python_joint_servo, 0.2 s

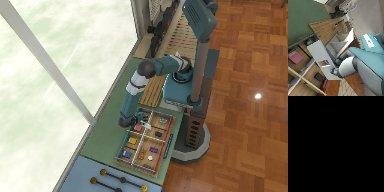R joints -62 49 98 75 150, 235 334 995, -33 1 -94, -8 -100 2, 0, tips 16 40 124, 20 55 126, 4 54 125. Torso joints 797. Base. Camera -114 851 2203, 29 -50 -82, -93 -35 -12
arm.servo_j([-1.080, 0.862, 1.708, 1.302, 2.624])
arm.gripper.move(0.000)
arm.move_thumb(0.016, 0.040, 0.124)
arm.move_index(0.020, 0.055, 0.126)
arm.move_middle(0.004, 0.054, 0.125)
torso.move(0.797)
base.move(0.000, 0.000, 0.000)

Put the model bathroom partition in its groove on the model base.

arm.servo_j([-1.149, 0.866, 1.862, 1.164, 2.622])
arm.move_thumb(0.018, 0.061, 0.114)
arm.move_index(0.020, 0.042, 0.120)
arm.move_middle(0.005, 0.047, 0.121)
